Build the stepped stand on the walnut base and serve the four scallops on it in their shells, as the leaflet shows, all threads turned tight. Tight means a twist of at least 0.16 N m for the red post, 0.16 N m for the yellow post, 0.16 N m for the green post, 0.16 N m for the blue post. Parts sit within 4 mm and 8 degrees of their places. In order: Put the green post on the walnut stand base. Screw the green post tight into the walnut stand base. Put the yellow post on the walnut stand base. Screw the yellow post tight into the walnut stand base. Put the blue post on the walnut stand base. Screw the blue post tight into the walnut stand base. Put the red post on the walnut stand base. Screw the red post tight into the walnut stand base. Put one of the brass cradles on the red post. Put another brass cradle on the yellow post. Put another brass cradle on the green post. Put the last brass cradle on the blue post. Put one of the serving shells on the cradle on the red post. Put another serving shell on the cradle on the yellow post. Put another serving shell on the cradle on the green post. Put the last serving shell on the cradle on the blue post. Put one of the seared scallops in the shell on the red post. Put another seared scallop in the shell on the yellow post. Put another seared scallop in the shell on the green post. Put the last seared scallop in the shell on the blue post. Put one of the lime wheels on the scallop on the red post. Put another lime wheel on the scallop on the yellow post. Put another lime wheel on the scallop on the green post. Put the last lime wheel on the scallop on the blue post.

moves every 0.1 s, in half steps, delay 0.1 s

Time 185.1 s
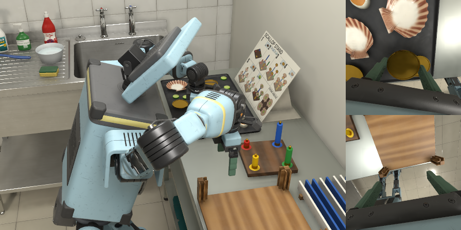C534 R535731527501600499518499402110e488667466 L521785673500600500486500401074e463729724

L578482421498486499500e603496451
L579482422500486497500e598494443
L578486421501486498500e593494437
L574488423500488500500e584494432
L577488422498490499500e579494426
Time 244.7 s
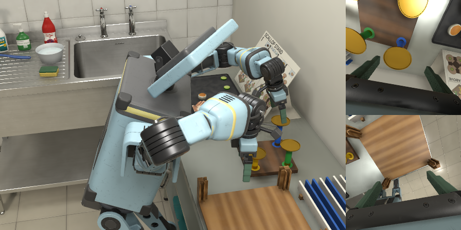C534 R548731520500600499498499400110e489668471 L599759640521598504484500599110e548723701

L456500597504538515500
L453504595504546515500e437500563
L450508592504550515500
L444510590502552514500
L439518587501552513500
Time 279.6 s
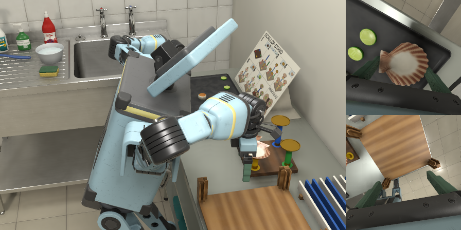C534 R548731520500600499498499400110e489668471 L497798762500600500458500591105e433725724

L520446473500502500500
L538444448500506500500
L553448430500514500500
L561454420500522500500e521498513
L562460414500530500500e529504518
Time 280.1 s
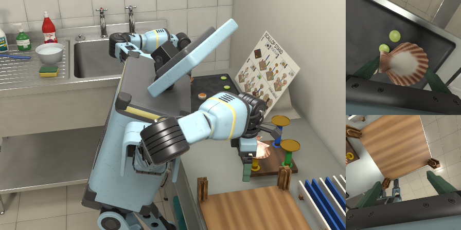C534 R548731520500600499498499400110e489668471 L506784750500600501465500594105e434722724

L562462414498538499500e536502522
L563462417497546500500e550498527
L563464417499552502500e560502529
L564462413500554500500e568506530
L562464414498554499500
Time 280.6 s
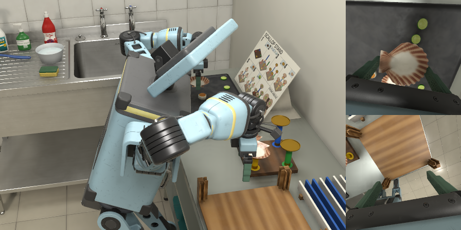C534 R548731520500600499498499400110e489668471 L523774727500600500506500600105e445722730

L560466415498552499500
L560468415500552500500
L560470410500554500500
L560472410500554500500
L559472409500554500500
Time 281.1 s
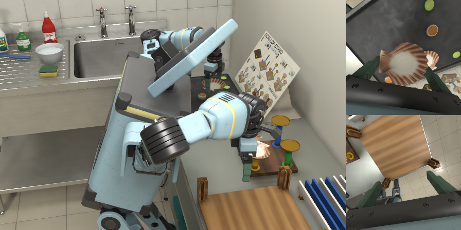C534 R548731520500600499498499400110e489668471 L540765703500600500554500584105e470724737

L557474408500554500500
L556478407498554499500
L555482404498554499500e623500471
L554484406500552500500e616492463
L554484406500552500500e613492454
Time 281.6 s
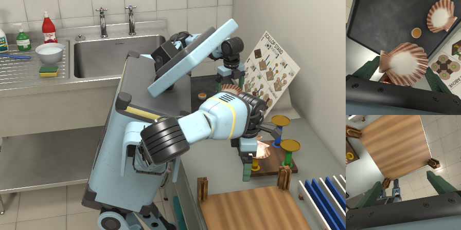C534 R548731520500600499498499400110e489668471 L556759678500600500588500547105e504726734

L551488403500554500500e610500444
L549492402500554500500e603502437
L549494402498554499500e591488433
L547496401498554499500e581478430
L547496398500554497500e577478422
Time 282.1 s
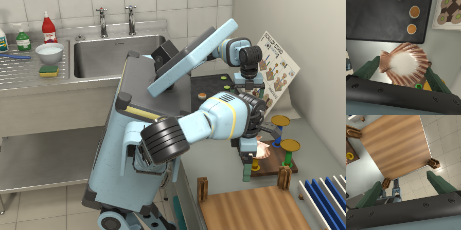C534 R548732520500600499498499400110e489668471 L570756651499600500600501497105e533724718

L546496400500552497500e566470420
L546502400500548500500e560478418
L547502401500546500500e557484408
L546504400500540497500
L546504400500532497500
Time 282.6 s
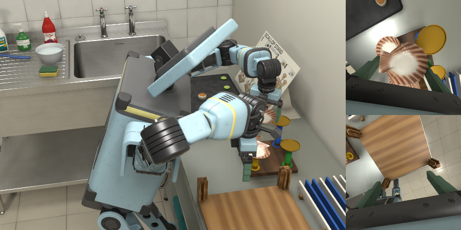C534 R548731520500600499498499400110e489668471 L583756624499600501588501452105e552718694

L545518404498522499500
L541530413498514499500
L529542440
L516544467498502499500
L507528490
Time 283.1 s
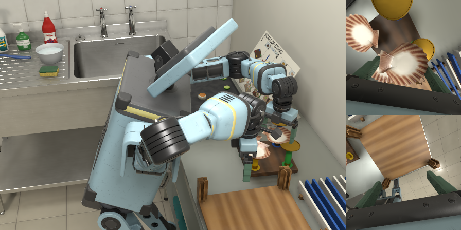C534 R548732520500600499498499400110e489667471 L592763602500600500579501439105e560720671

L503512500
hold
hold
L516498502
L532498504e502490487
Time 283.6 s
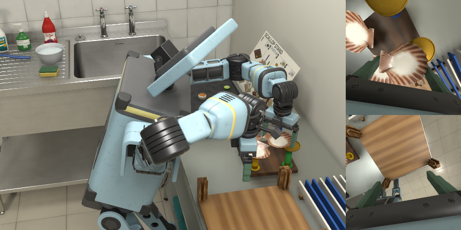C534 R548731520500600499498499400110e489667471 L593766601500600500579500438105e561722669

L544500505
L546502504501498498500
L538510503
L526516502
L513518502
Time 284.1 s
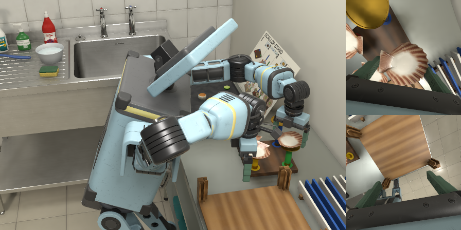C534 R548732520500600499498499400110e489667471 L604767602500600500579500439105e561722665

L504516501
L500510500
L498504499500500500510
hold
hold
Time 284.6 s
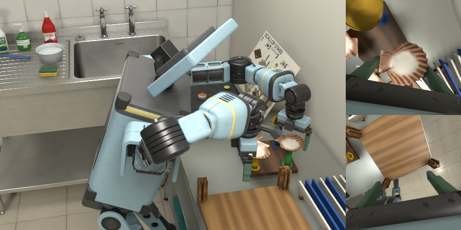C534 R548731520500600499498499400110e489667471 L605770602500600500579500439110e562723664

hold
L500482500
L499462504
L492450521500498500500
L484452545500490500500
L473468574499474502500e483482577
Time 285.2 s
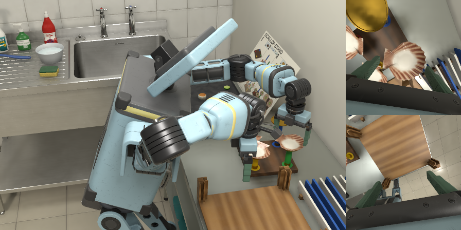C534 R548731520500600499498499400110e489667471 L604764604500600500580500440110e561720666

L467484592499454502500
L465494598500434500500
L466496594500420500500
L466502587500412503500
L470504582500410503500e460502572
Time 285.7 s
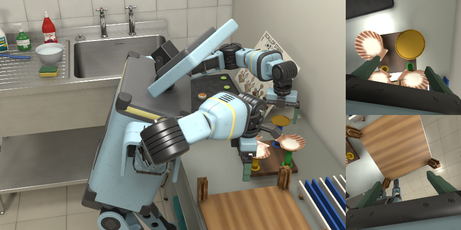C534 R548731520501600499498499400110e489668471 L596759627501600500599499484110e554719689

L472506579499410502500e458502568
L472508579499408502500e454504566
L471510578500408503500e454506560
L472508579502410501500e446500560
L472512579500412500500
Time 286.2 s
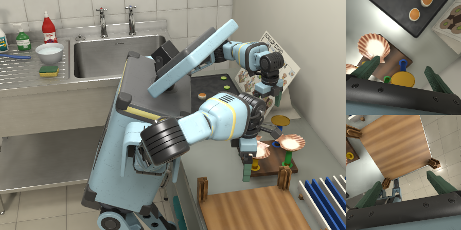C534 R548731520500600499498499400110e489668471 L588760649500600500577500564110e542720708

L472514579500410500500
L473516577499410502500
L473516577499410502500
L472518576499410502500
L472520576500410500500
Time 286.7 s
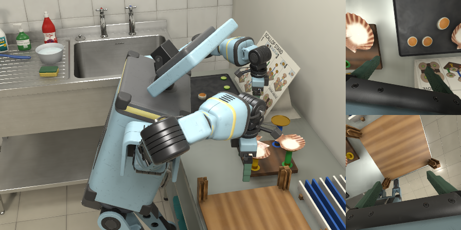C534 R548732520500600499498499400110e489668471 L580764670500600499503500600110e526723723

L472524576502410501500
L473526574500410503500e438506531
L474528573499412502500e438502527
L475530576500410500500
L475530576500410500500
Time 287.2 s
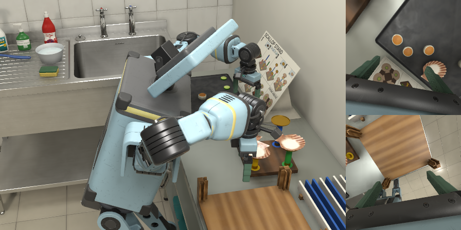C534 R548732520500600499498499400110e489668471 L573771690500600500427500569110e509725732

L473532574500410500500
L472536579500414500500
L469540586500418500500
L468546588500436500500
L469550584500456500500
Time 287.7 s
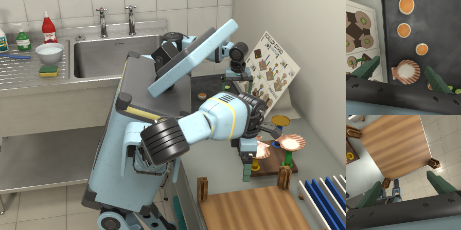C534 R548731520500600499498499400110e489668471 L565780712500600500400500493110e492727737

L477550562502476501500
L486544539
L494526518
L499506504500500500500
hold
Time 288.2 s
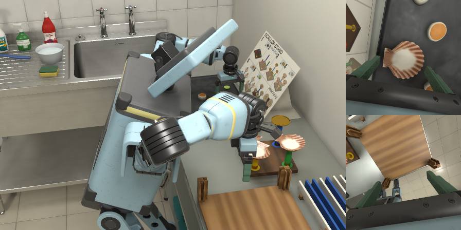C534 R548731520500600499498499400110e489668471 L559792726500600500404500472110e484728737

hold
L500502500
L498506499
L497510500
L497510500
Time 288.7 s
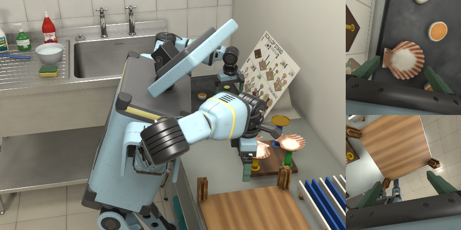C534 R548731520500600499498499400110e489668471 L559792726500600500404500472110e484728737

L497510500
L499512502
L500512500
L500512500
L500510500
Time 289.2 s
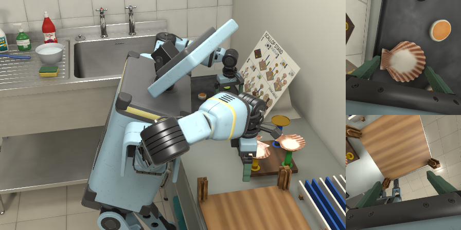C534 R548731520500600499498499400110e489668471 L559795727500600500404500472110e484728737

L500510500
L500512500
L500512500
L500508500
hold
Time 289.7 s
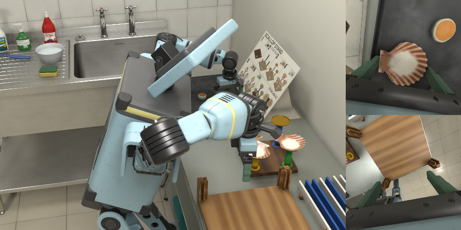C534 R548731520500600499498499400110e489668471 L559798727500600500404500472110e485728737

hold
L500500500500498500493
hold
L500500500500500500493
hold
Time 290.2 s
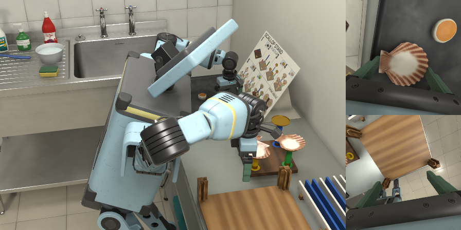C534 R548731520500600499498499400110e489668471 L559799727500600500404500471105e485728737

hold
hold
L501480498
L505456494500502500500
L514440473498508499500
L528434448500520500500
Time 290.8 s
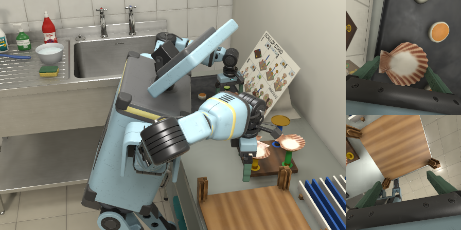C534 R548731520500600499498499400110e489668471 L560792725500600500404500472105e485728737

L539434429500540500500
L545438421500560500500
L547442415500576500500e571490487
L546446413500586500500e579484481
L548448414501590498500e583484474
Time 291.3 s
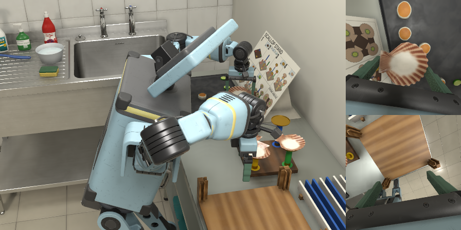C534 R548731520500600499498499400110e489668471 L571776705500600500403500524105e498727735

L548454411500590500500e581484470
L550456411500590500500
L552460409500592500500
L550468408500590500500
L551470406498590499500
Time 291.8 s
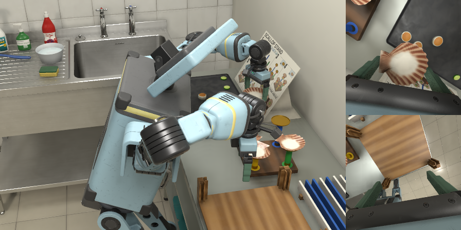C534 R548731520500600499498499400110e489668471 L583765683500600500447500585105e521722726

L552478404501590498500e579484436
L552484404501588498500e576486429
L554490403500586500500e569486426
L554496403498582499500
L552498404500566497500
